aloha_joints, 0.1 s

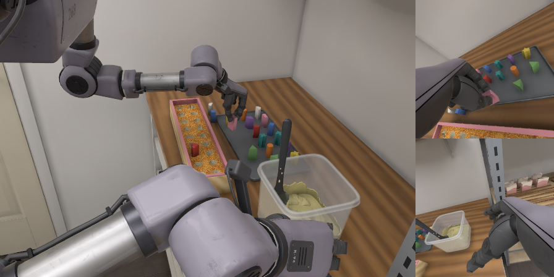R joints -22 40 135 50 -50 50, 393 -233 297, 4 73 -68, 99 -12 -7, 96, tips 15 -12 123, 26 105 124, 5 106 125, -16 106 122, -40 102 103. L joints -17 8 111 -17 -66 42, 377 362 136, 0 0 -100, -82 -57 0, 7, tips 15 -35 125, 21 -57 126, 5 -58 125, -12 -41 59, -27 -38 54. Torso joints 754. Base. Camera 255 -588 698, 4 83 -56, 100 -3 3
[-0.289, 0.131, 1.941, -0.294, -1.144, 0.732, 0.07, 0.015, -0.035, 0.125, 0.021, -0.057, 0.126, 0.005, -0.058, 0.125, -0.012, -0.041, 0.059, -0.027, -0.038, 0.054, -0.387, 0.704, 2.348, 0.872, -0.875, 0.869, 1.00, 0.015, -0.012, 0.123, 0.026, 0.105, 0.124, 0.005, 0.106, 0.125, -0.016, 0.106, 0.122, -0.040, 0.102, 0.103, 0.754, 0.000, 0.000, 0.000]

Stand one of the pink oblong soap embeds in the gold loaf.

[-0.511, 0.182, 2.126, -0.179, -1.049, 0.591, 0.00, 0.017, -0.049, 0.121, 0.020, -0.047, 0.123, 0.005, -0.052, 0.123, -0.011, -0.041, 0.057, -0.027, -0.039, 0.052, -0.388, 0.702, 2.349, 0.870, -0.876, 0.869, 1.00, 0.015, -0.012, 0.123, 0.026, 0.105, 0.124, 0.005, 0.106, 0.125, -0.016, 0.106, 0.122, -0.040, 0.102, 0.103, 0.754, 0.000, 0.000, 0.000]
